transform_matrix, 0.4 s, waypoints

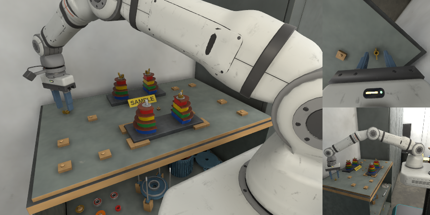R 715 306 45, -1 0 -100, 79 61 -1, 44. Base. Camera -33 296 372, 78 -42 -46, -48 -88 -1
matrix: -0.613 0.790 -0.009 0.715 0.790 0.613 -0.004 0.306 0.003 -0.009 -1.000 0.045; gripper: 0.044
base: 0.000 0.000 0.000

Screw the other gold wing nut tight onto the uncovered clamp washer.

matrix: -0.613 0.790 -0.007 0.716 0.790 0.613 -0.002 0.305 0.003 -0.006 -1.000 0.042
